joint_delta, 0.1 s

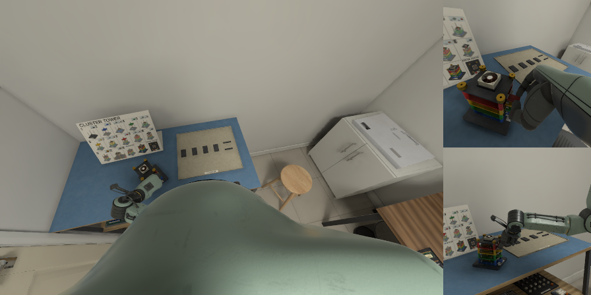R joints -60 4 95 -45 -94 120, 457 321 113, 38 25 -89, 55 -84 0, 3, tips 23 40 128, 24 71 131, 8 54 75, -13 51 67. Torso joints 826. Base. Camera 98 -13 941, 52 -11 -85, -20 -98 0

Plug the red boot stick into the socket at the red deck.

R503506493500503499497t501504498i501495497m500499501r500499500 B500500500
